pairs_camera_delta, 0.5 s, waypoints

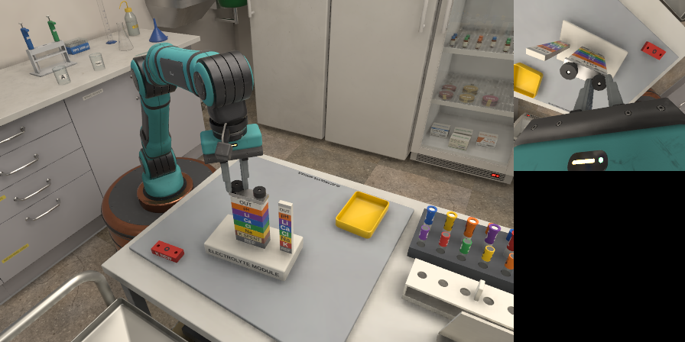R -41 26 750, 7 81 58, -98 16 -11, 23. Camera 649, -7 -81 -58

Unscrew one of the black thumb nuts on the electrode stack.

position x=+1 y=+0 z=+0 rotation rx=+1.4 ry=+16.1 rz=+11.5 grip=+15
